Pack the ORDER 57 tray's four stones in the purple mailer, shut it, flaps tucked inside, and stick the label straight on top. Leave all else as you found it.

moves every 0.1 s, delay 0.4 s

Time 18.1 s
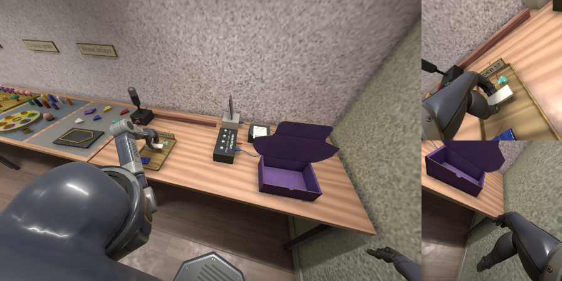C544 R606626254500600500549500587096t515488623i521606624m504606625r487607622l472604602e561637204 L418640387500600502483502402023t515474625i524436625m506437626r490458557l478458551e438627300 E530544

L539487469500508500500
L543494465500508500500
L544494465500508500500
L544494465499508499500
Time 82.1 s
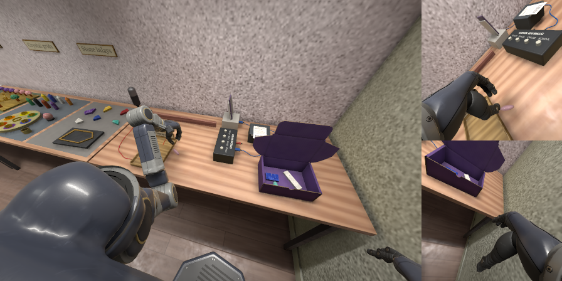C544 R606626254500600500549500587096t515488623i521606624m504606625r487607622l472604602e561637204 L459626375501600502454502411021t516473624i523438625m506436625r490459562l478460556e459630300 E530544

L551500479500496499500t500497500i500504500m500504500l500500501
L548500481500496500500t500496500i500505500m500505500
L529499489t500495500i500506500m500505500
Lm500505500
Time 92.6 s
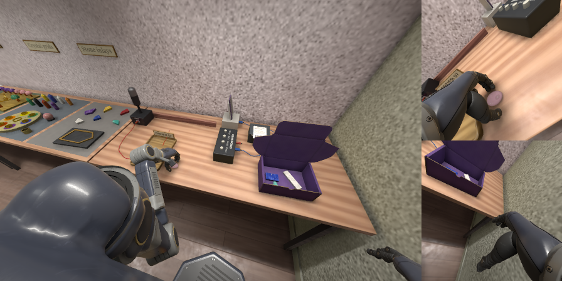C544 R606626254500600500549500587096t515488623i521606624m504606625r487607622l472604602e561637204 L449655361501600501466502406050t515486624i524421625m507420625r490460566l479461560e461638273 E530544

Lt500495500i500504500m500505500
Lt500495500i500504500m500505500
Lt500495500i500504500m500505500
Lt500495500i500504500m500505500
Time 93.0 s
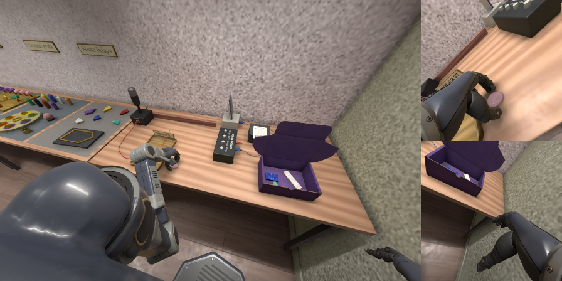C544 R606626254500600500549500587096t515488623i521606624m504606625r487607622l472604602e561637204 L449655362501600501466501406043t515483625i524425625m507425625r490460566l479461560e461638274 E530544

Lt500494500i500504500m500505500
Lt500494500i500504500m500505500
Lt500493499i500504500m500505500
Lt500498499i500502500m500500499
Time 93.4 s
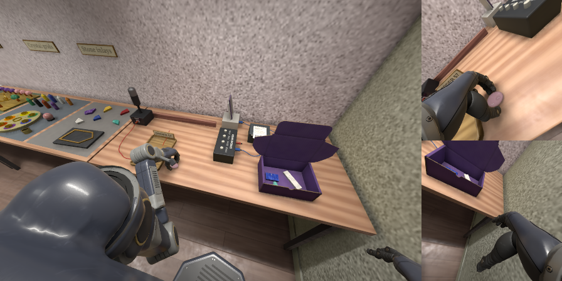C544 R606626254500600500549500587096t515488623i521606624m504606625r487607622l472604602e561637204 L449655362501600501466501406035t515480625i524430625m507431625r490460566l479461560e461638274 E530544

Lt501493499i500501500m500502499r500500499l500500499
Lr500500497l500500498
Ll500500497
Lr500500497
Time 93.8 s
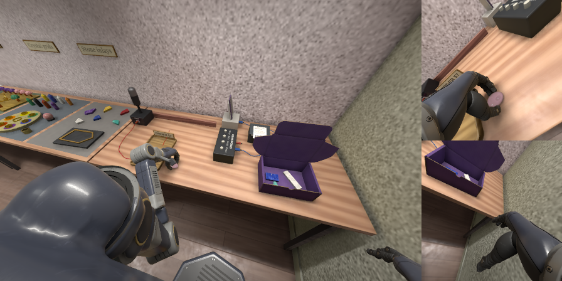C544 R606626254500600500549500587096t515488623i521606624m504606625r487607622l472604602e561637204 L449655362501600501466502406030t515479625i524433625m507434626r490460566l479461560e461638274 E530544

hold
hold
L500498499r500499499l500499499
L500495499
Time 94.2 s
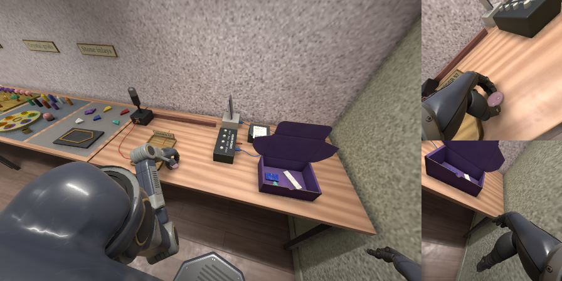C544 R606626254500600500549500587096t515488623i521606624m504606625r487607622l472604602e561637204 L449655362501600501466502406030t515478625i524432626m507433626r490460563l478461557e461638274 E530544

L500491499
L500490499
hold
L499497500
hold
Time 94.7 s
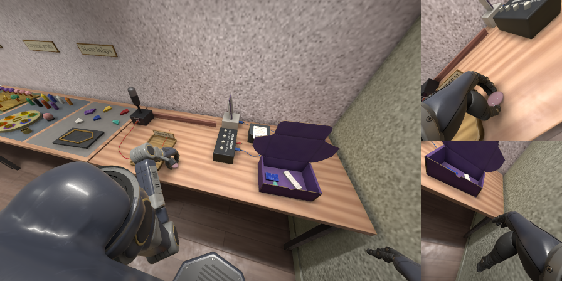C544 R606626254500600500549500587096t515488623i521606624m504606625r487607622l472604602e561637204 L449654361501600501466502406030t515477625i524432626m507433626r490459562l478460556e461638274 E530544

hold
L507496497
L516492495
L524492494
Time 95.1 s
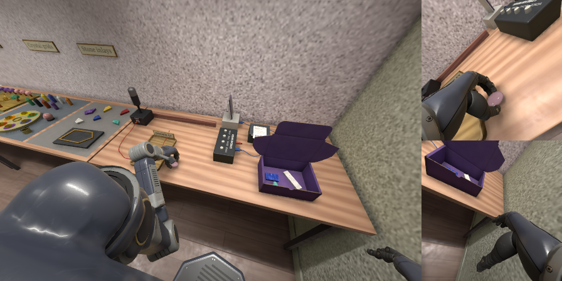C544 R606626254500600500549500587096t515488623i521606624m504606625r487607622l472604602e561637204 L449652362501600502466502406030t515477625i524432626m507433626r490459562l478460556e461638275 E530544

L529494493
L538495491500499500500t500495499i499502499
L544495489500498500500
L550496487500497500500
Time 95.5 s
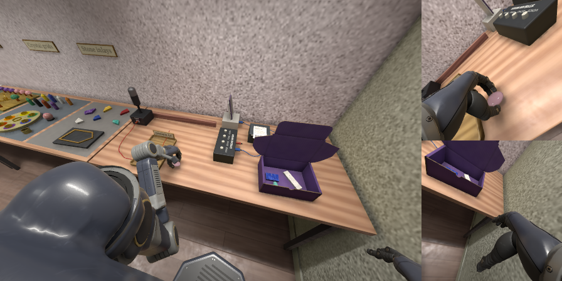C544 R606626254500600500549500587096t515488623i521606624m504606625r487607622l472604602e561637204 L455650360501600502466502406030t515477625i524432626m507433626r490459562l478460556e461638273 E530544

L553496487500496500500
L554496487500496499500
L554496487500496499500
L555496487500496500500
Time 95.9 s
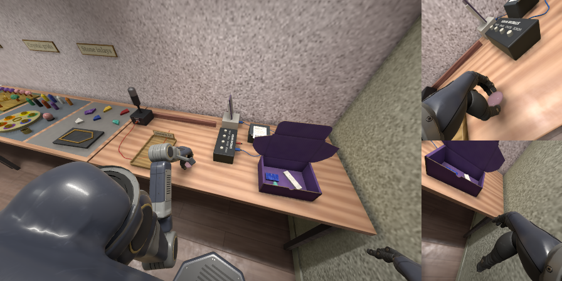C544 R606626254500600500549500587096t515488623i521606624m504606625r487607622l472604602e561637204 L474648356500600502468502405030t515477625i524432625m507433626r490459562l478460556e461639267 E530544

L555495487500496500500
L554492487500496499500
L553489488500496499500
L551484490
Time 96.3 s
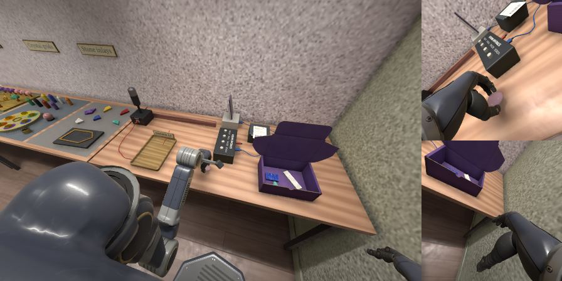C544 R606626254500600500549500587096t515488623i521606624m504606625r487607622l472604602e561637204 L498646351500600502474502403030t515477625i524432625m507433626r490459562l478460556e461639268 E530544

L549480491
L547476492
L546474492
L546476493
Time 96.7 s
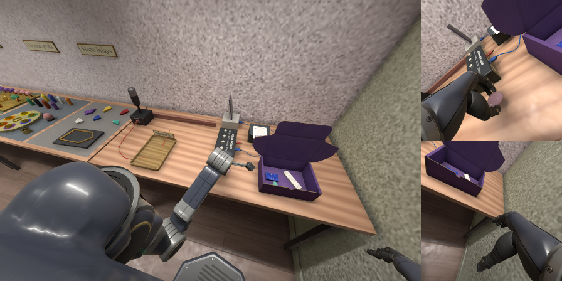C544 R606626254500600500549500587096t515488623i521606624m504606625r487607622l472604602e561637204 L522642346500600502479502402030t515477625i524432625m507433626r490459562l478460556e467637280 E530544

L548480492500499500500
L548486492500498500500
L548492492500497499500
L548497492500496499500
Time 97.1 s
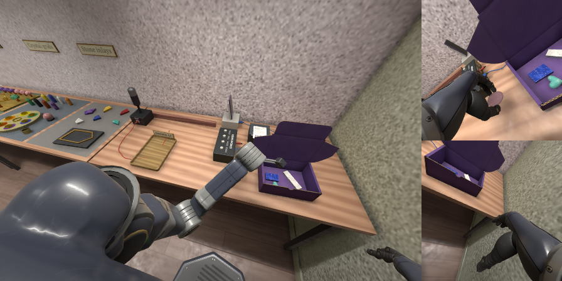C544 R606626254500600500549500587096t515488623i521606624m504606625r487607622l472604602e561637204 L543632343500600502479502402030t515477625i524432625m507433626r490459562l478460556e482631292 E530544

L547499492500496499500
L547499492500497499500
L545500492500497499500
L535506493t499495499i500502500m499504499
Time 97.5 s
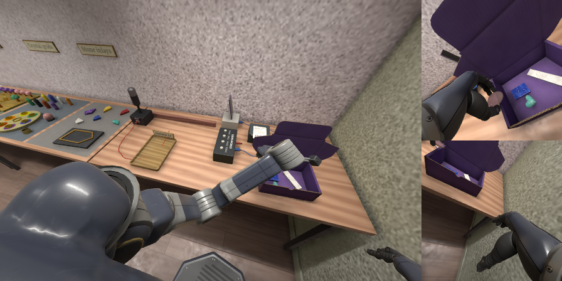C544 R606626254500600500549500587096t515488623i521606624m504606625r487607622l472604602e561637204 L565628340500600501484501401030t515477625i524432625m507433626r490459562l478460556e497621296 E530544

L522510496500498499500
L509508499
L501502500
hold
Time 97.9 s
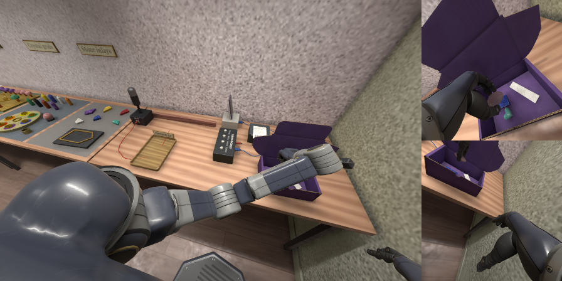C544 R606626254500600500549500587096t515488623i521606624m504606625r487607622l472604602e560637204 L584629337500600501488501401030t515477625i524432625m507433626r490459562l478460556e510611295 E530544

hold
hold
hold
hold
